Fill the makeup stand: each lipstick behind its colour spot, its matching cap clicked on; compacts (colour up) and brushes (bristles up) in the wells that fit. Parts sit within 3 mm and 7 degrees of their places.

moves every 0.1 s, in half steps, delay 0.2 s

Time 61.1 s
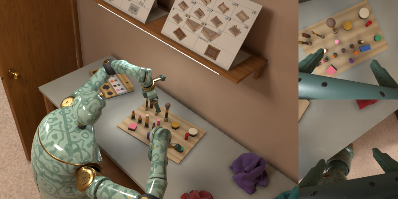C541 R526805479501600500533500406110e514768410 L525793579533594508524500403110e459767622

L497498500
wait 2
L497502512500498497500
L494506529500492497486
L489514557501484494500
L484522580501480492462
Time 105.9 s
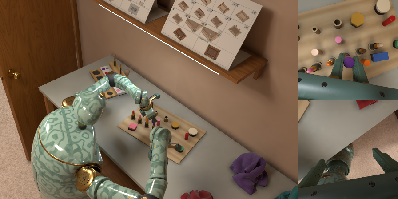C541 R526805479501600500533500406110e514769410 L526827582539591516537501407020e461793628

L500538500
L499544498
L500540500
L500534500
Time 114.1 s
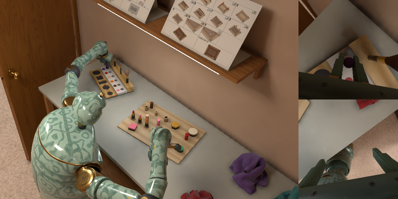C541 R526805479501600500533500406110e514768410 L441838728512591540595501469020e400795643

L500500500500500500510
hold
hold
hold
hold
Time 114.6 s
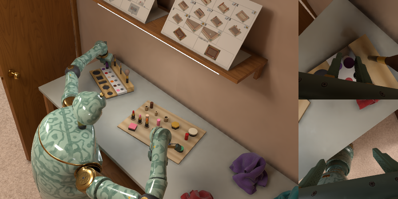C541 R526805480501600500533500406110e514768410 L442838728512591540595501469030e400795643

hold
hold
hold
hold
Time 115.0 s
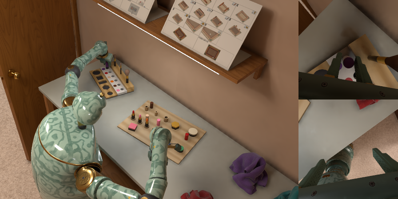C541 R526805480501600500533500406110e514768410 L442838728512591540595501469030e400795643

L499486498
L499468498
L500438500
L500414500
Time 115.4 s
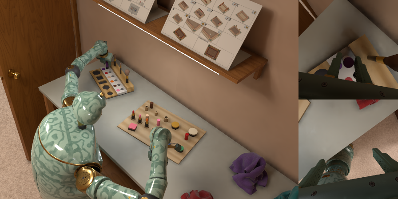C541 R526805480501600500533500406110e514768410 L442835728512591540595501469030e400795643

L502398496
L506398488500500500500
L522418469500502500500
L540442449500504500500
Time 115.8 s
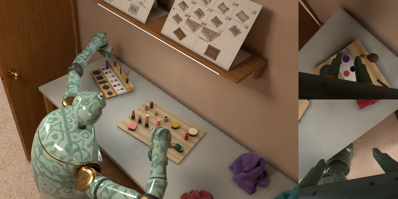C541 R526805480501600500533500406110e514768410 L442816727513591540595501468030e406791644

L556466431500508500500
L564482418500510500500
L568492410500512500500
L571492407498512501500
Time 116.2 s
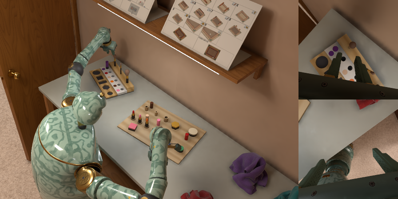C541 R526805480501600500533500406110e514768410 L453807714515590540593501464030e404791644

L573492406497514500500
L574494408497514500500
L573496406497516500500
L571498407498516501503e522492504
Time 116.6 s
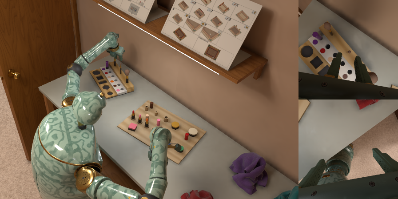C541 R526805480501600500533500406110e514768410 L468805696518590539590501456030e404791644

L573500406498516501500
L573502406497516500500
L571508407497518500500
L573514409499520498500
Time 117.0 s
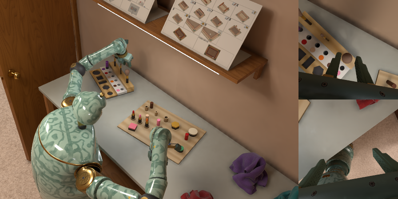C541 R526805479501600500533500406110e514768410 L484805677522590536584501446033e410790644

L571518410500520500500
L570520408498520501503
L570520408498518501500
L571520410499520498500
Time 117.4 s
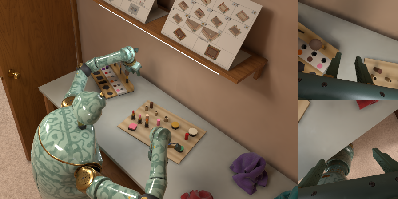C541 R526805480501600500533500406110e514768410 L499809659527591533576501435036e420791644

L569520411499520498500
L568520410499520498500
L568520410500520500500
L568520412500520500503
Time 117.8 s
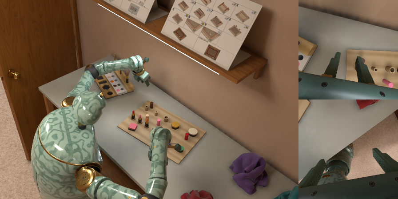C541 R526805480501600500533500406110e514768410 L514813640531591528566501425036e433792642

L569520411500518500500
L571520410499518498500
L568520410499518498500
L568520410499518498500
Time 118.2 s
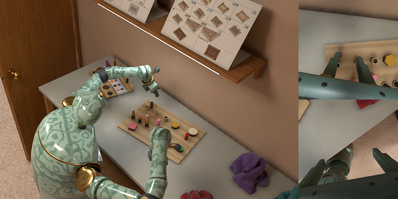C541 R526805479501600500533500406110e514768410 L531818620535591523554501416039e449793636

L569520411502518499500
L569520411502516499500
L568518412499514498500
L568518412499514498500
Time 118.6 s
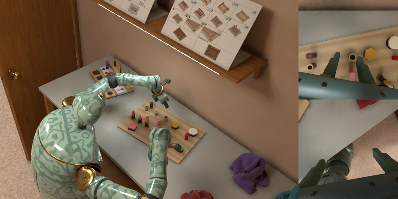C541 R526805479501600500533500406110e514768410 L546823601537591519544501410039e464795625

L566518414500514497500
L569520411500514497500
L569520411500512500500
L564518415500512500500
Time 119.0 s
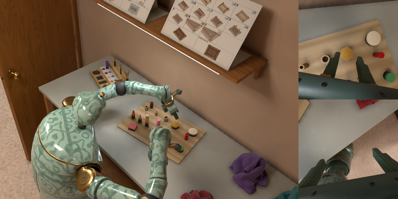C541 R526805480501600500533500406110e514768410 L559827586539591516536501407039e477797611

L557520425500510497500
L545522443500506497500
L529522465500504497500
L516516481
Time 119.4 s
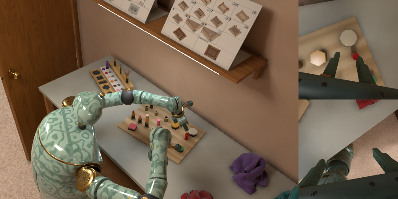C541 R526805479501600500533500406110e514768410 L571831570539591513529501404039e486798594

L507508495
L502502499
hold
hold
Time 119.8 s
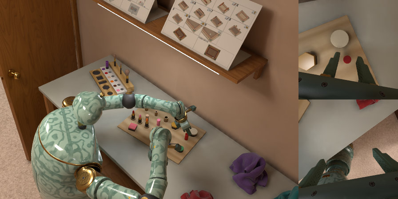C541 R526805479501600500533500406110e514768410 L573834568540591513528501404039e487799590

L498522501498500501500
L498544501
L500554500
L500546500
L500530500
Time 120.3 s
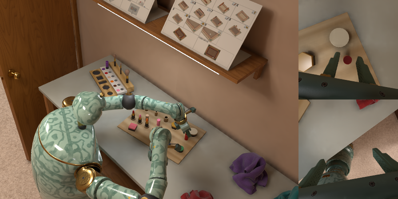C541 R526805479501600500533500406110e514768410 L573840568540591512528501404039e487803591

L498514501
hold
hold
hold
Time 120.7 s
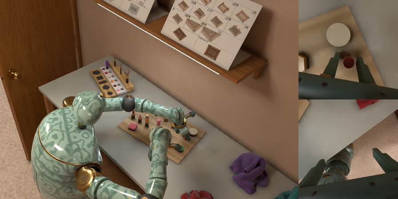C541 R526805479501600500533500406110e514768410 L573846568540591512528501404039e487806591

L499498498500500500461
hold
hold
hold
hold
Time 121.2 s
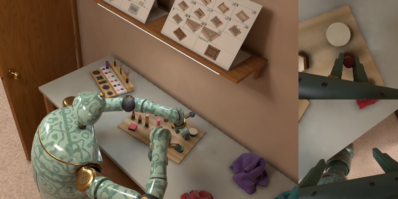C541 R526805479501600500533500406110e514768410 L573846568540591512528501404020e487806591

hold
L498486501
L492472503e498482511
L477454509500498500500e493476527
L460444516500496500500e485476545
L437442525500492500500e474480563
